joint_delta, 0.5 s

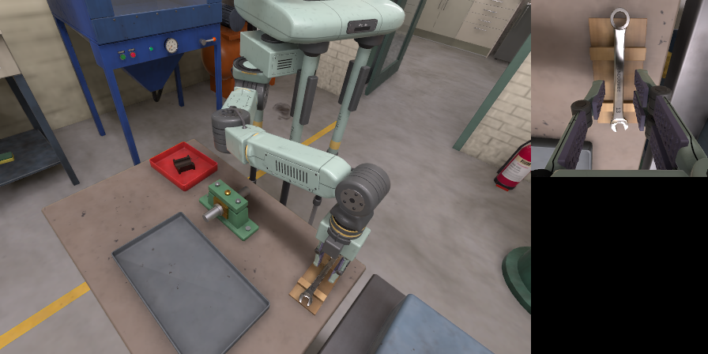R joints -48 101 -82 59 -84 102 -93, 366 629 60, 0 0 -100, -36 93 0, 34. Torso joints 613. Base. Camera 687 808 620, -42 -60 -69, -86 50 8

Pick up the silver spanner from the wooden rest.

R509477486516487475502501 B500500500
